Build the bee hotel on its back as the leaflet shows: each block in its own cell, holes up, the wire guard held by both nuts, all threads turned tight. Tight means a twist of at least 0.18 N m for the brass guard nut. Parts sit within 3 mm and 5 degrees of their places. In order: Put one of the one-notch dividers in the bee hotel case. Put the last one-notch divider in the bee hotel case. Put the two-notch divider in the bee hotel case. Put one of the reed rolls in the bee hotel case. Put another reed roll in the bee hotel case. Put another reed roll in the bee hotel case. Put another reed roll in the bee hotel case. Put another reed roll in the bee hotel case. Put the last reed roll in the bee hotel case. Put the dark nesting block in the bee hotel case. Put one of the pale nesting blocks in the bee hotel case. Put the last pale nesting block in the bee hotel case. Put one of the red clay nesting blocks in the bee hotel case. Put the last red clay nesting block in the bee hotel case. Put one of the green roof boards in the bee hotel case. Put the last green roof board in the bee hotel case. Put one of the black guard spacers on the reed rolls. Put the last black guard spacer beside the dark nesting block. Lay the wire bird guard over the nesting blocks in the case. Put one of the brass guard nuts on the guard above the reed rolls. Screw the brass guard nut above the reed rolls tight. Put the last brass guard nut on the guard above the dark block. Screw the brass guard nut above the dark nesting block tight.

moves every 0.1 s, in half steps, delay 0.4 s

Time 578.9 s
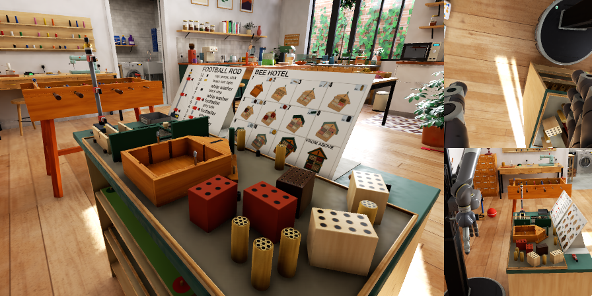C522 R519495219500600500428500569152t500408676i530590678m500590678r470590678e480361283

hold
R500504500
R500514500e500514500
R500526500e498528500
R500536500e498538500
R500546500e502544500
R500552500e506548499
R500550500e504544499
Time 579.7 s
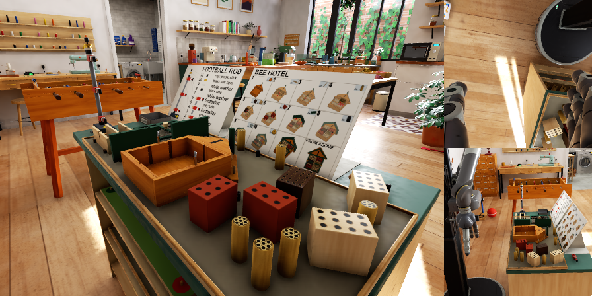C522 R519497219500600500428500569152t500408676i530590678m500590678r470590678e481363283

R500544500e500540500
R498540500e498540500
R498538500e498540500
R500538502e498540500
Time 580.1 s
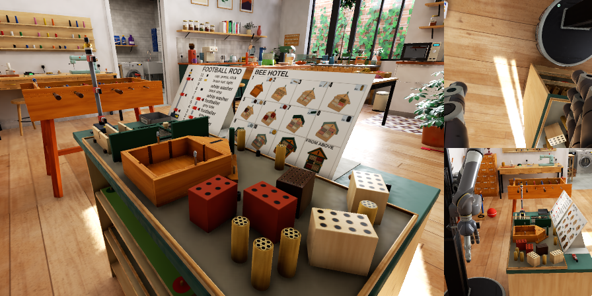C522 R519509219500600500428500569152t500408676i530590678m500590678r470590678e481372282

R500540502e500540500
R500540500e500540500
R500540500e500540500
R500540500e500540500
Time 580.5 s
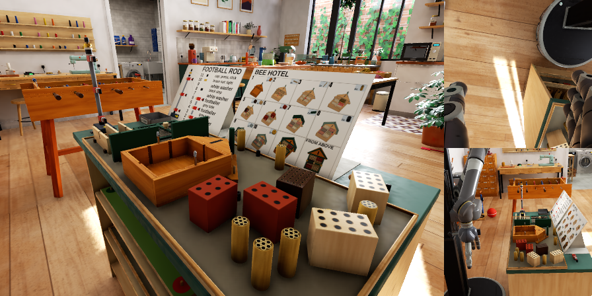C522 R518517219500600500428500569152t500408676i530590678m500590678r470590678e481382282

R500538500e500540500
R500532500e496536503
R500520500e492528503
R500508500e494514501
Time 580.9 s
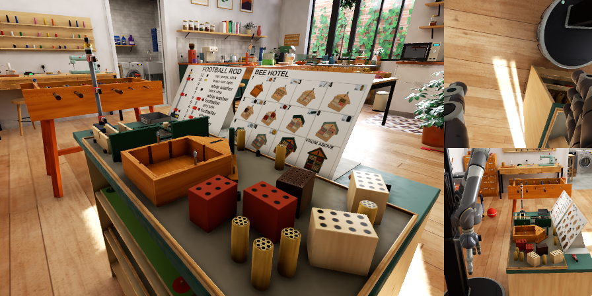C522 R519527219500600500428500569152t500408676i530590678m500590678r470590678e481391282

hold
hold
hold
hold
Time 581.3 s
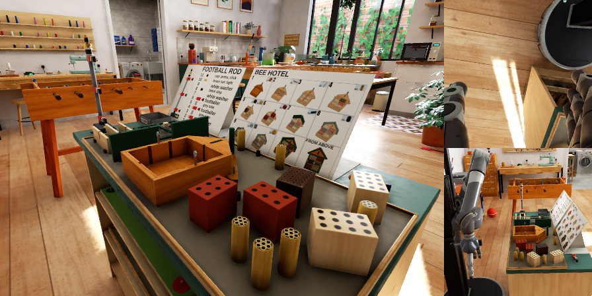C522 R519533219500600500428500569152t500408676i530590678m500590678r470590678e480398283

R498494514500494500500t500504500i500496500m500496500r500496500
R499486533500488500500t500512500i500488500m500488500r500488500
R499484561500478500500
R501490583500470500500t500510499i500490499m500490499r500490499
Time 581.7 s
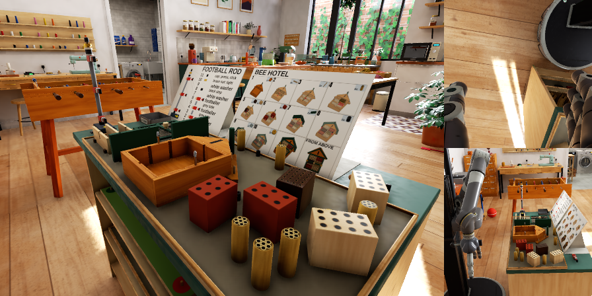C522 R519533219500600500428500569152t500408676i530590678m500590678r470590678e480399283

R499496595500466502500t500508499i500490499m500490499r500490499
R497498596500464502500t500507500i500489500m500489500r500489500
R497500594502464502500t500506500i500488500m500488500r500488500
R494502592502464502500t500507500i500488500m500488500r500488500
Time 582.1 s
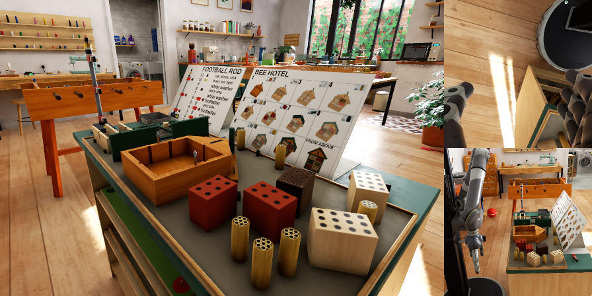C522 R519530229500600500419500559137t500419677i530578679m500578679r470578679e476395286

R494500588500464502500t500507500i500488500m500488500r500488500
R493500586500464502500t500508499i500488500m500488500r500488500
R491500584500464502500t500509499i500488500m500488500r500488500
R491500582502464500500t500510500i500488500m500488500r500488500
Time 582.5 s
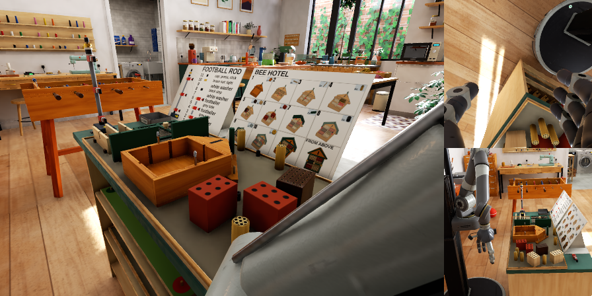C522 R518530250500600500406499535115t500426676i530565678m500565678r470565678e466390294

R488500581502466500500t500510500i500488500m500488500r500488500
R488500579500466502500t500511500i500488500m500488500r500488500e474492504
R488500577500464502500t500511500i500488500m500488500r500488500e478492503
R486500575500464502500t500510500i500488500m500488500r500488500
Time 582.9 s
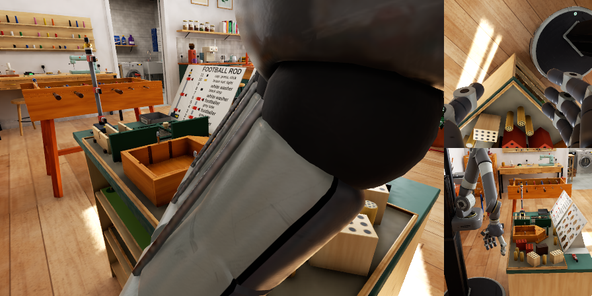C522 R516530269499600499400499507092t500436676i530550678m500550678r470550678e459387298

R486500575500464502500t500512500i500488500m500488500r500488500
R486500575502464502500t500512500i500488500m500488500r500488500
R485500571502464502500t500512500i500494500m500494500r500494500
R483500570500464500500t500512500i500495500m500495500r500495500
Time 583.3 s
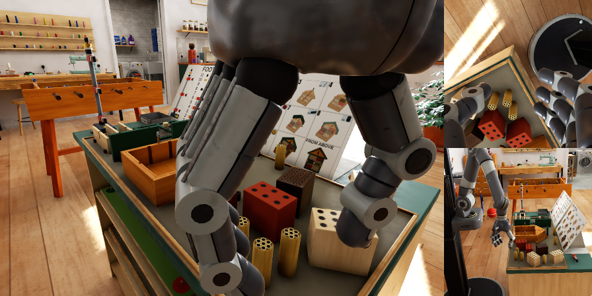C522 R513530287498600499402498479066t500447676i530536678m500536678r470536678e453385300

R483500572500464500500t500512500i500496500m500496500r500496500
R483500572500464502500t500512500
R482500568500464502500t500505500i500499500m500499500r500499500
R480500568502466500500t500505498i500496499m500496499r500496499
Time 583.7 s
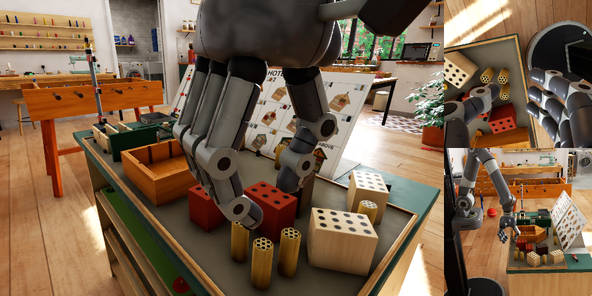C522 R509530303498600498412497453041t500460676i530525678m500525678r470525678e449384303

R478500568502464500500t500504500i500499500m500499500r500499500
R478500566500464502500t500505500
R478500566500464502500i500501500m500501500r500501500
R478500566500464500500t500503500i500499500m500499500r500499500
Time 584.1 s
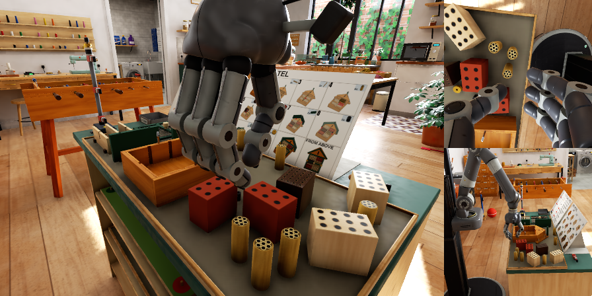C522 R506530317497600497426496432027t500471676i530521678m500521678r470521678e446384306

R476498565500464500500i500501500m500501500r500501500
R476500565500464500500
R476500565500464500500
R476500565500464500500
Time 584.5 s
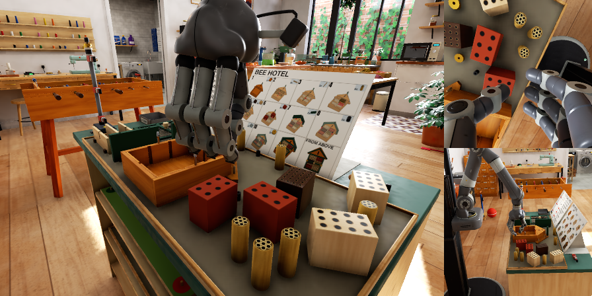C522 R500530334498600496451496413021t500476676i530520678m500520678r470520678e445385310

R474500563500464502500
R475500559500468502500
R485500535500480500500
R494500511
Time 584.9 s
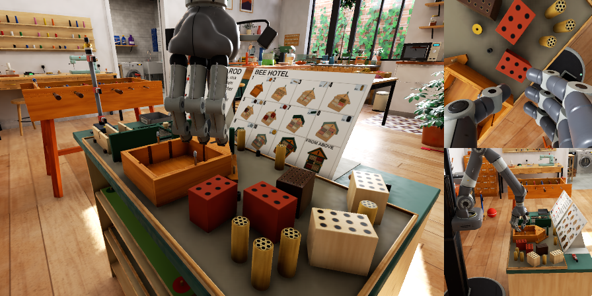C522 R495530349500600495478495403021t500477676i530521678m500521678r470521678e443386314

hold
hold
R488500528500486500500
R476500554500470500500
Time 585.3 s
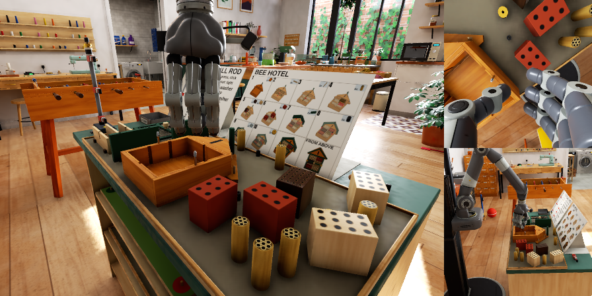C522 R490530359500600494497494400021t500477676i530521678m500521678r470521678e442387318

R470500564500464500500
R469500562500462500500
R467500560500464500500
R467500562500464500500
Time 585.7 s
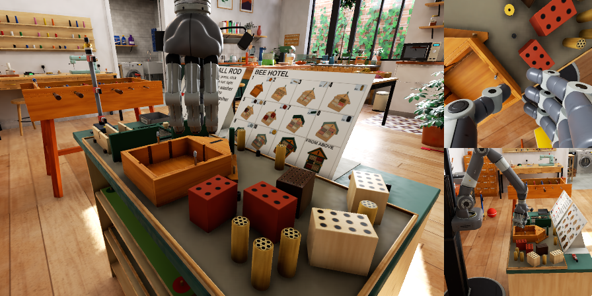C522 R489530361500600495502495400021t500477676i530521678m500521678r470521678e442387319

R467500562500464500500
R467500560500464500500
R465500560500464500500e501512522
R463498561500464500500
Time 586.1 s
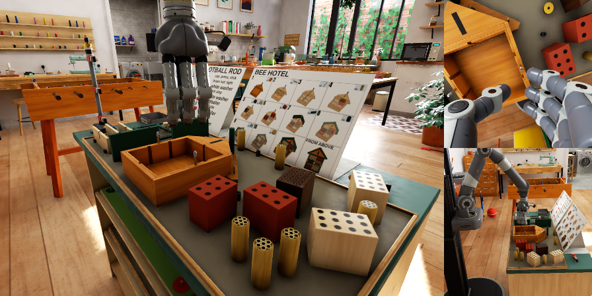C522 R482530375502600494530494405021t500477676i530521678m500521678r470521678e441389324

R463500559500464500500
R461500561500464500500
R461500561500464500500
R461500559500464500500
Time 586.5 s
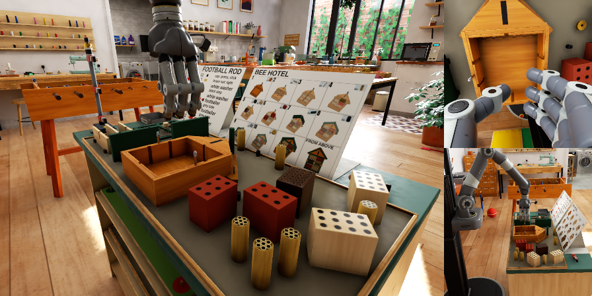C522 R474530390504600495558493419021t500477676i530521678m500521678r470521678e440392330

R460500557500464500500
R457500559502464500500
R455500560502464500500
R453500560500464500500
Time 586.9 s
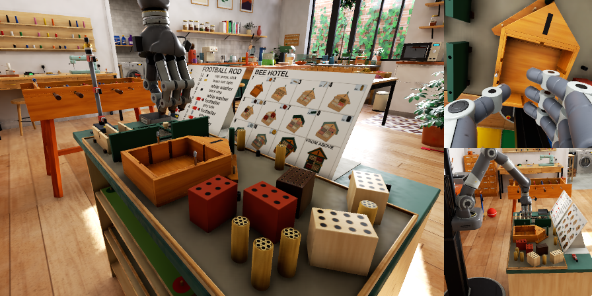C522 R465530404506600495578493438021t500477676i530521678m500521678r470521678e439395336

R455500560500464498500
R452500558502464498500
R451500558502466500500
R449500559500464500500
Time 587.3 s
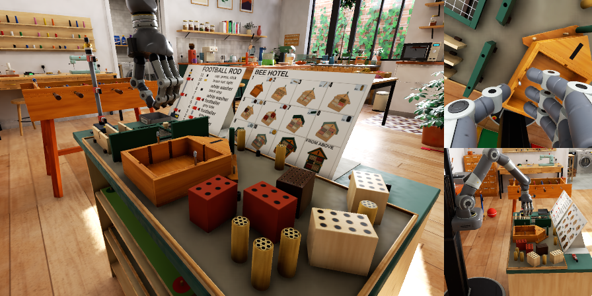C522 R456530415507600497591493460021t500477676i530521678m500521678r470521678e437399342

R447500559500464500500
R443500560502464500500
R443500560502464500500e491532532
R441500560502464500500
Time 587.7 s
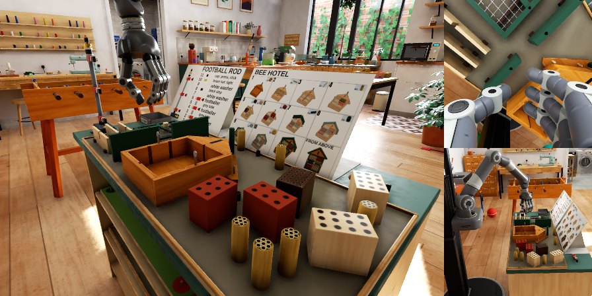C522 R444530430508600499599492490021t500477676i530521678m500521678r470521678e434404349

R439506560502464500500
R436514559502464500500
R438530556502464500500
R443548551500466500500
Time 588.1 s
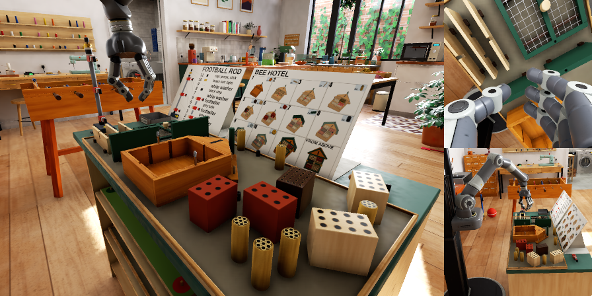C522 R431530444509600501598491518021t500477676i530521678m500521678r470521678e431411357

R455568537502466500500
R469580523502468500500
R486566512502476500500
R497544505502484500500
